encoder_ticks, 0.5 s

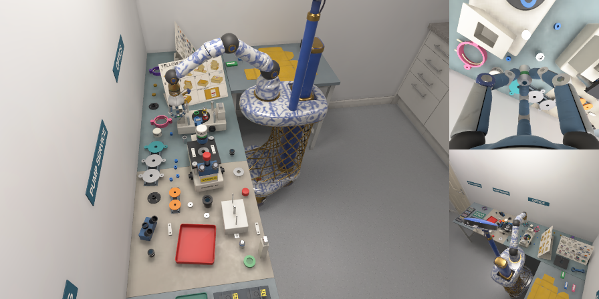R joints -18 44 -7 77 5 60 -86, 601 130 987, 0 0 -100, -11 99 0, 18, tips 0 -16 146, 15 9 146, -16 9 146. Torso joints 592. Base. Camera 495 1402 2093, -8 -66 -75, -99 12 0
1843,2547,1967,2919,2110,2729,1067,18,0,-16,146,15,9,146,-16,9,146,592,0,0,2048

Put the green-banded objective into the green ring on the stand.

2010,2415,2110,3149,1998,2636,473,4,0,5,135,-11,-6,129,10,-5,129,592,0,0,2048
